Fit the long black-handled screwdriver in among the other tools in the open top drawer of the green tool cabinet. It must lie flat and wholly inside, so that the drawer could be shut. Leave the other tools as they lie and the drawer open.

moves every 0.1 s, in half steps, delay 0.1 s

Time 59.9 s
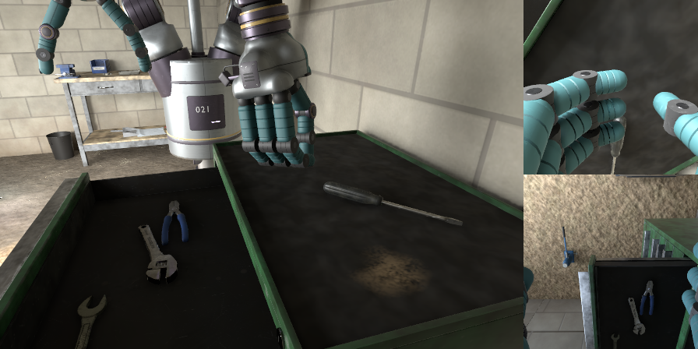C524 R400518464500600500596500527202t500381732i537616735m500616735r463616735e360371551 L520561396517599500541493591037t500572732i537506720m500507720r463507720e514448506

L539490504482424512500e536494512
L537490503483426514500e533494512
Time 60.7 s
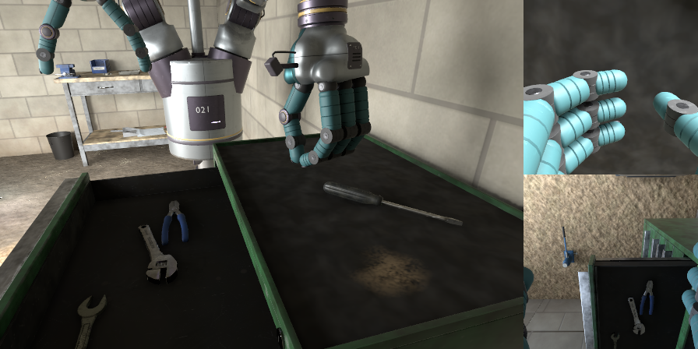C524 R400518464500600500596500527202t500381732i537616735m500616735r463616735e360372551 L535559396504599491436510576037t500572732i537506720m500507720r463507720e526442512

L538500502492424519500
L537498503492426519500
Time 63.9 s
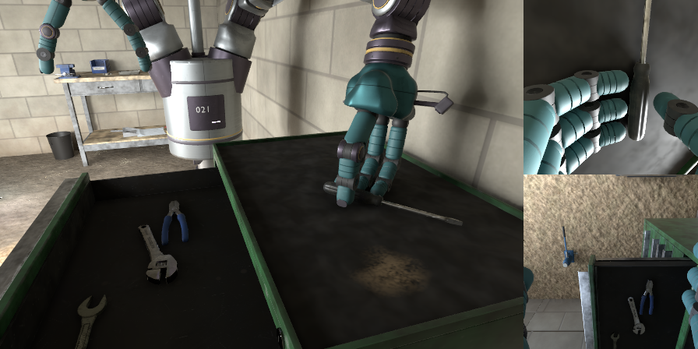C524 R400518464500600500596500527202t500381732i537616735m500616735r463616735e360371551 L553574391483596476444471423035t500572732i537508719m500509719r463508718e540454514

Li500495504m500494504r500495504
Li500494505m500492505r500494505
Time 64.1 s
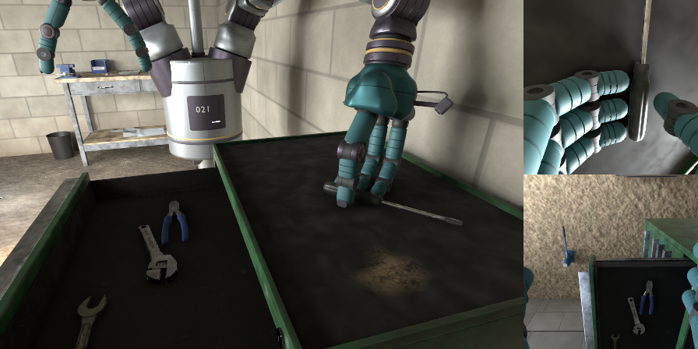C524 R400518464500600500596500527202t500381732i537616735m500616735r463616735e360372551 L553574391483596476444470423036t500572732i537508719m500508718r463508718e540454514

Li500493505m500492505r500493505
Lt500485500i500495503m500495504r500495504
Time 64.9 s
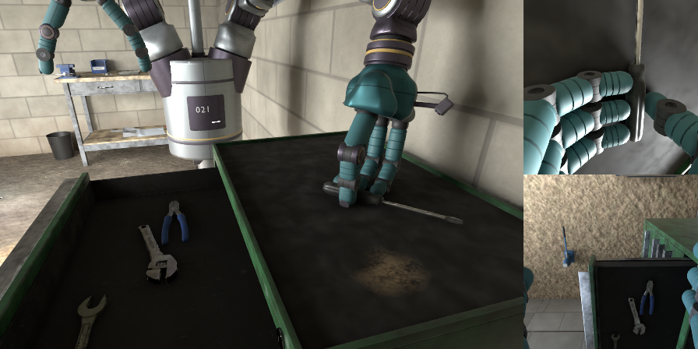C524 R400518464500600500596500527202t500381732i537616735m500616735r463616735e360372551 L552574390481595474444468424016t500557733i537512715m500512715r463513714e540454514

Lm500507494r500501497
Li500503496
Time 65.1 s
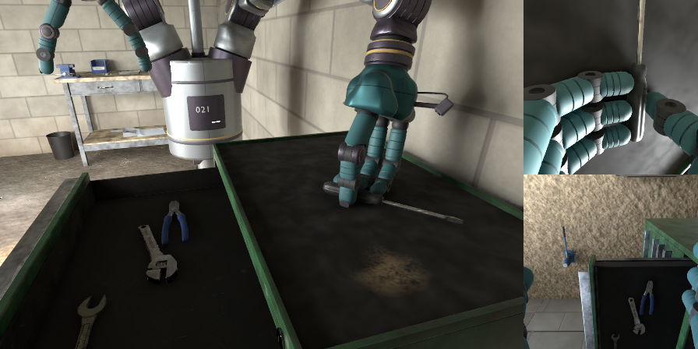C524 R400518464500600500596500527202t500381732i537616735m500616735r463616735e360372551 L552574390481595474444468424015t500557733i537513713m500513713r463514713e541454514

Lm500506495r500499498
Lm500505496r500499500
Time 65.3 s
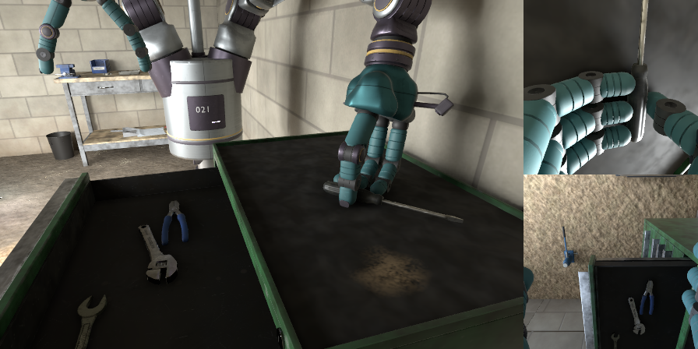C524 R400518464500600500596500527202t500381732i537616735m500616735r463616735e360372551 L552574390481595474444468424015t500557733i537514711m500514712r463514711e541454515

Li500501500m500504497r500498501
hold
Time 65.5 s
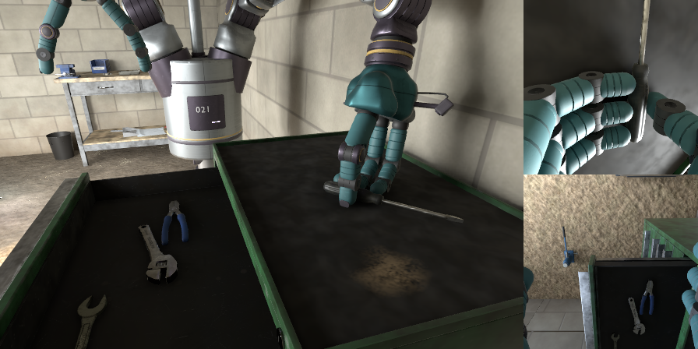C524 R400518464500600500596500527202t500381732i537616735m500616735r463616735e360372551 L552574390481595474444467424015t500556733i537514711m500514711r463513711e541454515

L501510507
L501500507
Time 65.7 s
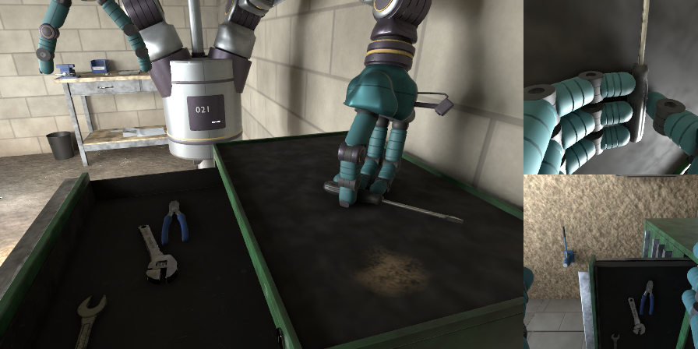C524 R400518464500600500596500527202t500381732i537616735m500616735r463616735e360372551 L552574390481595474444467424015t500556733i537514712m500513712r463512712e541454515

L498484507
L491462505i500499501m500500501r500501500
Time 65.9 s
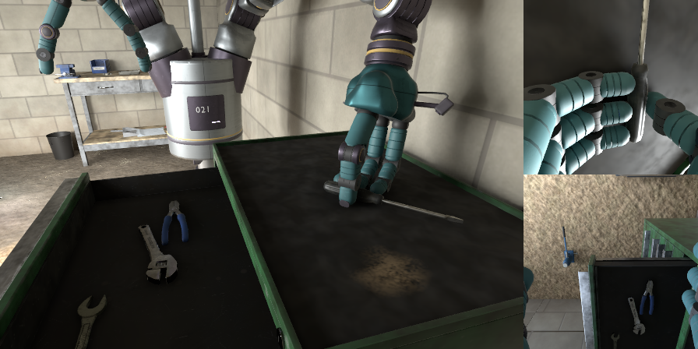C524 R400518464500600500596500527202t500381732i537616735m500616735r463616735e360372551 L552574391481595475444469423014t500555733i537514712m500513712r463512712e540453515

L479442499i500499502m500501502r500502501
L450446502t500486499r500503501
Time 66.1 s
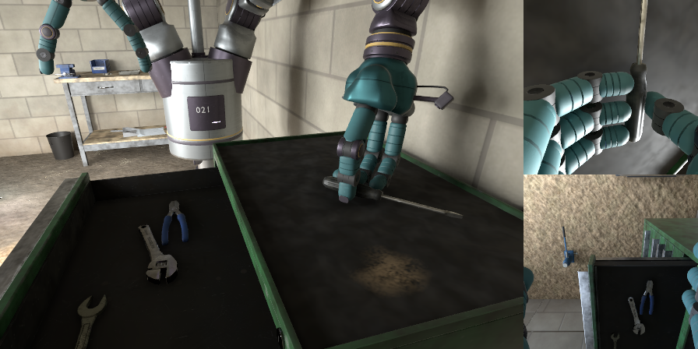C524 R401518464500600500596500527202t500381732i537616735m500616735r463616735e360371551 L550568390482595476444470423015t500554734i537512714m500511714r463511713e539449515

L420464507t500486499i500502500m500505500r500505500
L404484512502504499500i500505497m500507497r500507497e470464499
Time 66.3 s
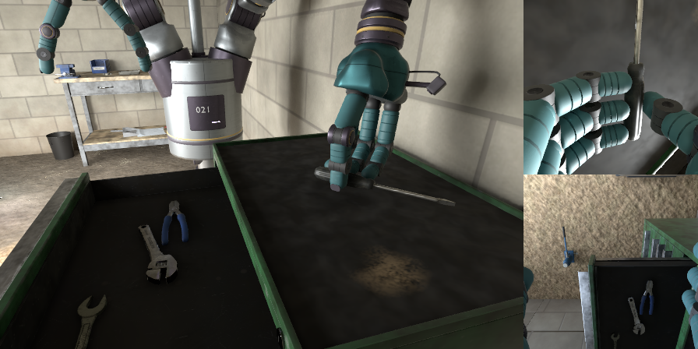C524 R400518464500600500596500527202t500381732i537616735m500616735r463616735e360371551 L542565391483595476444470423014t500553734i537511715m500510715r463511715e535443515

L402492519502508499500t500486498i500507495m500509495r500508495e473468499
L414496522500510500500e476476496
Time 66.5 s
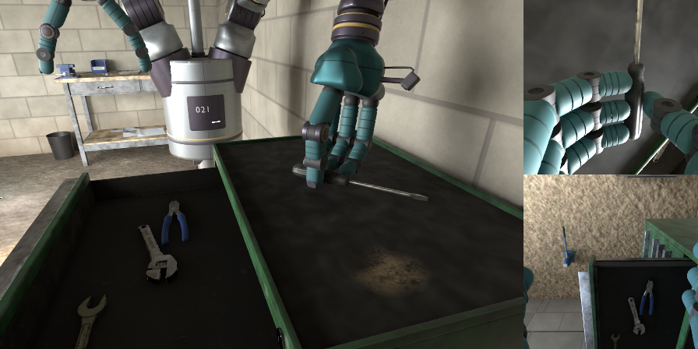C524 R400518464500600500596500527202t500381732i537616735m500616735r463616735e360371551 L534564392483596476442471424014t500554735i537512715m500512715r463512715e534440515

L433492516501510502500e477488498
L463494512
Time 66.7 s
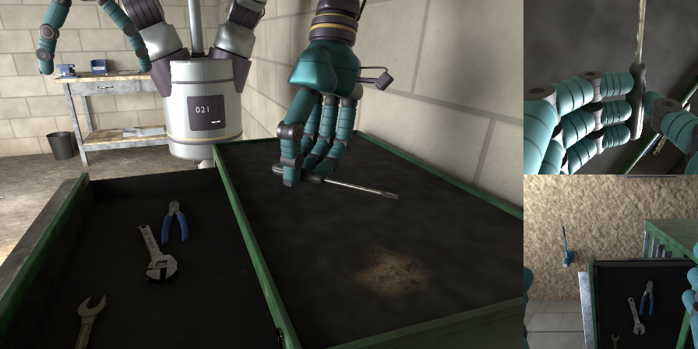C524 R400518464500600500596500527202t500381732i537616735m500616735r463616735e360371551 L525564394483596477439471426013t500554735i537513714m500513714r463513714e531435516

hold
L503496503500502503500
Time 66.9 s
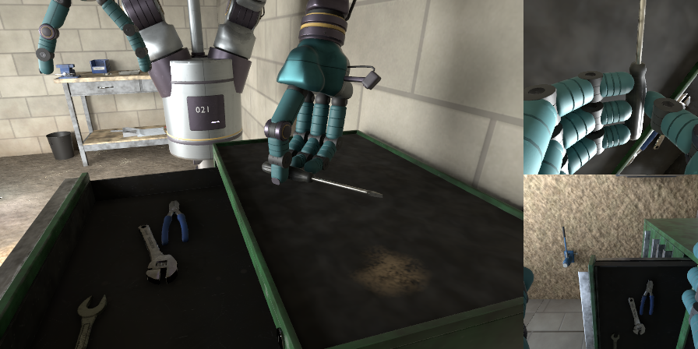C524 R400518464500600500596500527202t500381732i537616735m500616735r463616735e360371551 L522564394482596478438472427013t500554735i537513714m500513714r463513714e529433516

hold
hold
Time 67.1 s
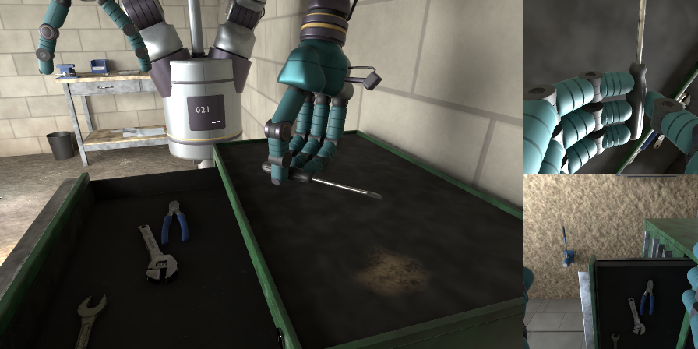C524 R400518464500600500596500527202t500381732i537616735m500616735r463616735e360371551 L522564394482596478438471427013t500554735i537513714m500513714r463513714e529434516

hold
L500496503
L489496506
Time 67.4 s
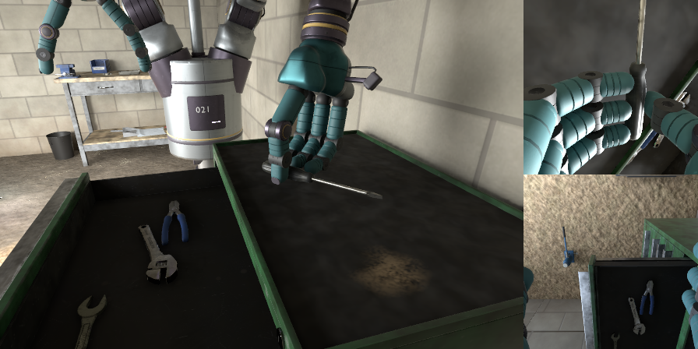C524 R400518464500600500596500527202t500381732i537616735m500616735r463616735e360371551 L522564394481596478438471427013t500554735i537513714m500513714r463513714e530434516

L471496509
L446496513500504500500
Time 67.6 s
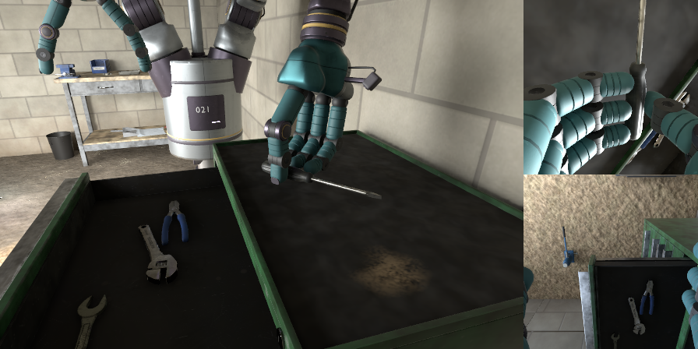C524 R400518464500600500596500527202t500381732i537616735m500616735r463616735e360371551 L520564395481596478438471427013t500554735i537513714m500513714r463513714e529433516

L423496520500508500500
L408496524500510500500
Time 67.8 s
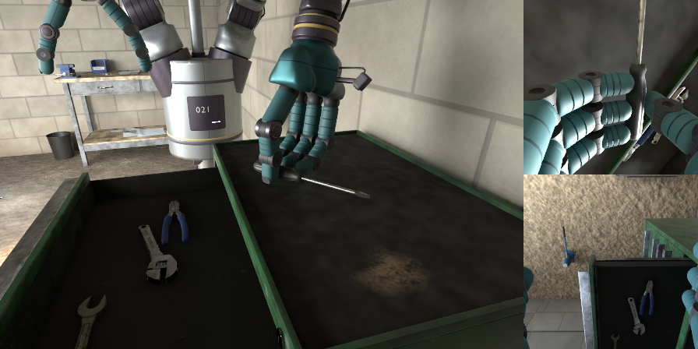C524 R400518464500600500596500527202t500381732i537616735m500616735r463616735e360371551 L516564396480596478437470428013t500554735i537513714m500513714r463513714e528432516

L403496523500514500500
L401494525500516500500
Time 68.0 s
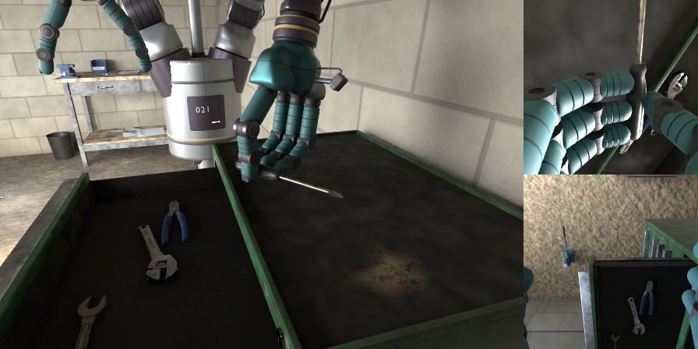C524 R400518464500600500596500527202t500381732i537616735m500616735r463616735e360371551 L503564399480595479434470431013t500554735i537513714m500513714r463513714e522427517

L400496523500516500500
L399496526501516502500e465498490
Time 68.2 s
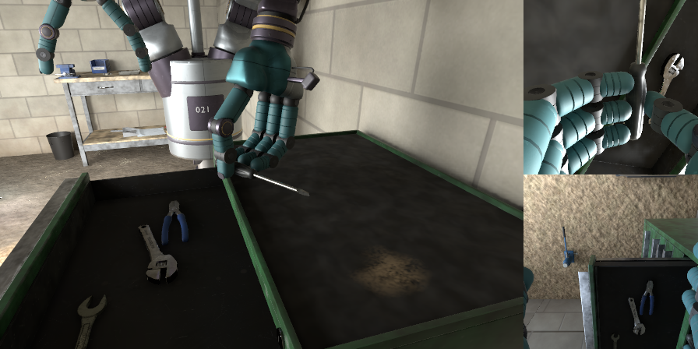C524 R400518464500600500596500527202t500381732i537616735m500616735r463616735e360371551 L495564400479596479430470435013t500554735i537513714m500513714r463513714e520426517

L399496526501516502500e467502488
L401496525501518502500e466506487
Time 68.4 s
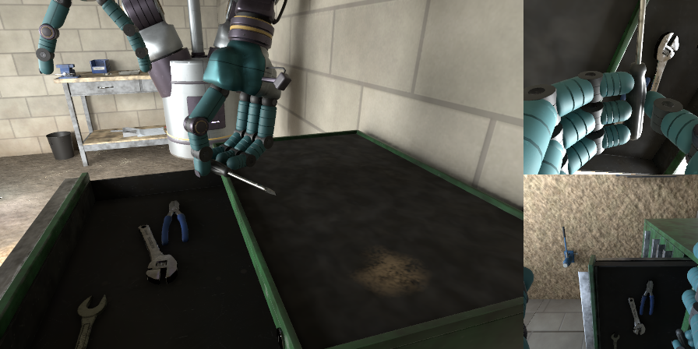C524 R400518464500600500596500527202t500381732i537616735m500616735r463616735e360371551 L481564404477596481426471440013t500554735i537513714m500513714r463513714e514423516

L400498523501518502500e463508487
L401502525501516502500e462510485
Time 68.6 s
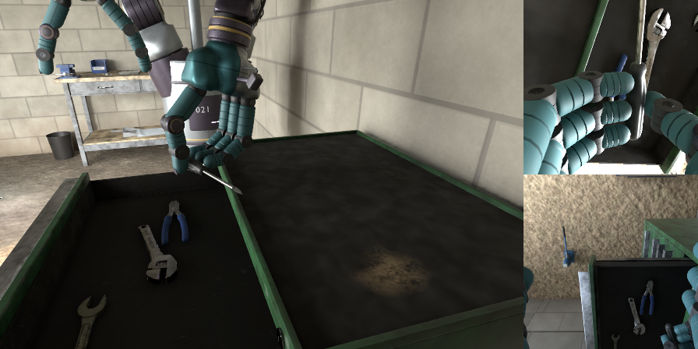C524 R400518464500600500596500527202t500381732i537616735m500616735r463616735e360371551 L470564406476596483422471445013t500554735i537513714m500513714r463513714e509423515

L401506525500516500500e460512486
L403512523500516500500
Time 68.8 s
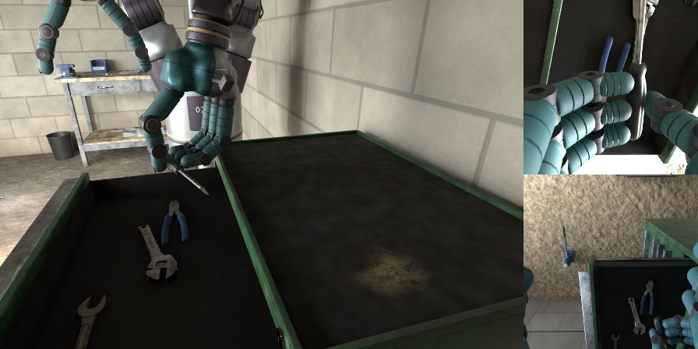C524 R400518464500600500596500527202t500381732i537616735m500616735r463616735e360371551 L459565408475596485419471450013t500554735i537513714m500513714r463513714e505423514

L403520523500516503500
L407530522500516503500
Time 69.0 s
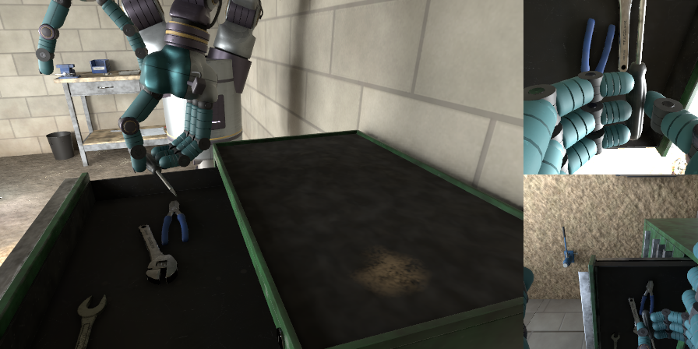C524 R400518464500600500596500527202t500381732i537616735m500616735r463616735e360372551 L448567411475596486416472455013t500554735i537513714m500513714r463513714e500425513

L414540522498516501500
L421556521498514501500
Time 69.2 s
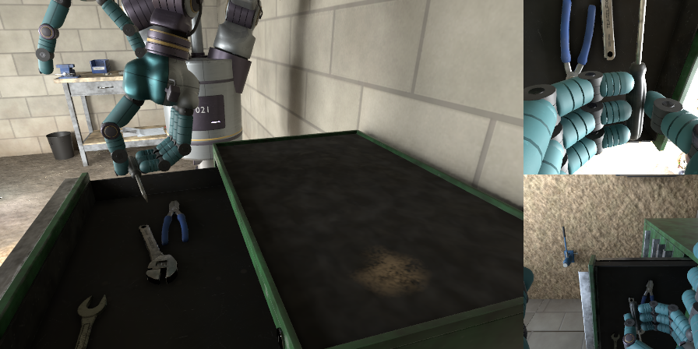C524 R400518464500600500596500527202t500381732i537616735m500616735r463616735e360372551 L438571413474596488413471460013t500554735i537513714m500513714r463513714e494428511

L433570516498508501500
L452580514500504503500e474562472
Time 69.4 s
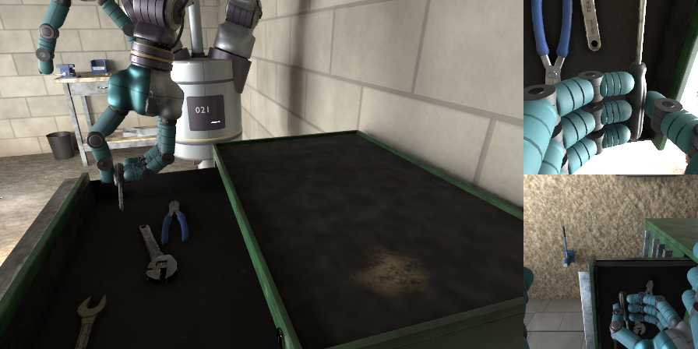C524 R400518464500600500596500527202t500381732i537616735m500616735r463616735e360372551 L429579415474596490411472464013t500554735i537513714m500513714r463513714e489433508

L471584509e487566475
L488576505497500503500e492560478
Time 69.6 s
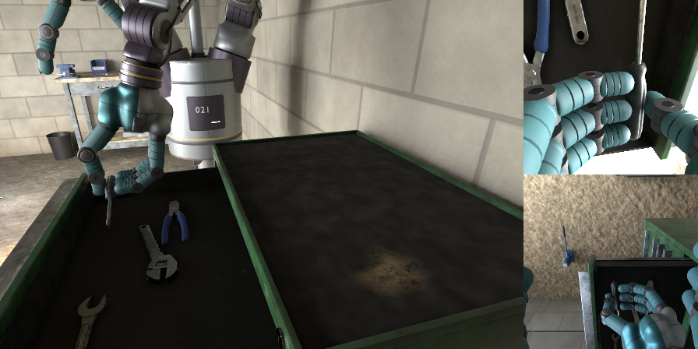C524 R400518464500600500596500527202t500381732i537616735m500616735r463616735e360371551 L425586416474596491411472465013t500554735i537513714m500513714r463513714e488436506

L497562505i500500498m500500497r500499498e497550484
L501538502m500499498r500498499e501536489
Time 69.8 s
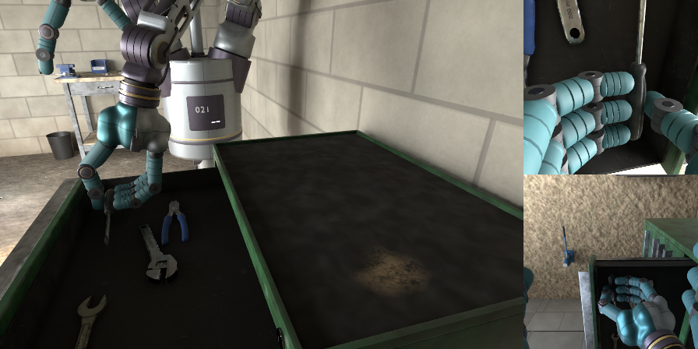C524 R400518464500600500596500527202t500381732i537616735m500616735r463616735e360371551 L423597417473596491411472465013t500554735i537513714m500513714r463513714e486444503

L504520502i500501497r500497499e502524493
L505510503t500486498i500503497m500503497r500500498e499516496
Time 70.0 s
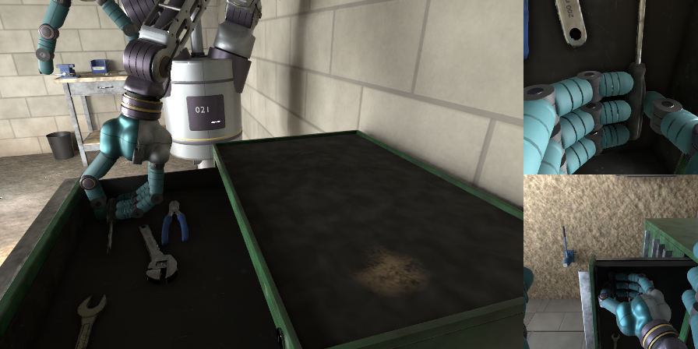C524 R400518464500600500596500527202t500381732i537616735m500616735r463616735e360371551 L422600416472596490411470466014t500553735i537511713m500510714r463511714e487446503

Li500506496m500506496r500503497e497514497
Li500508496m500508496r500506497
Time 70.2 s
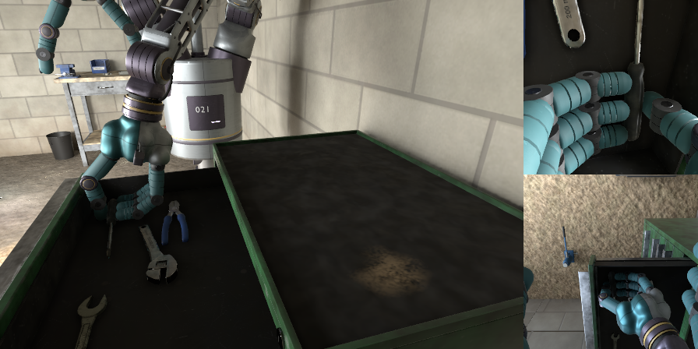C524 R400518464500600500596500527202t500381732i537616735m500616735r463616735e360372551 L422600416471595489411469466014t500552734i537511713m500510713r463510713e488446503

L505508503
hold
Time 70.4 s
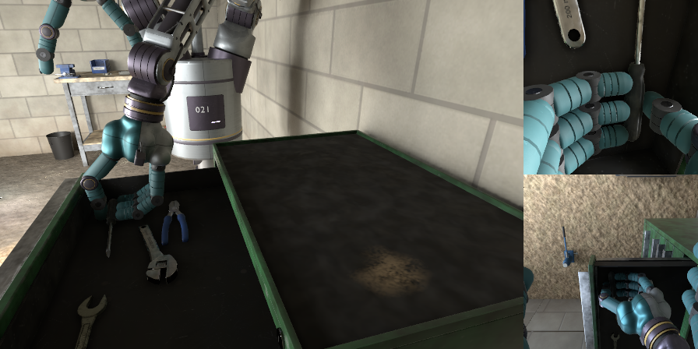C524 R400518464500600500596500527202t500381732i537616735m500616735r463616735e360372551 L422600416471595489411469466013t500553735i537512713m500511713r463511712e488446503

Lt500517500i500493506m500493506r500493506
Lt500518500i500490507m500490507r500490507
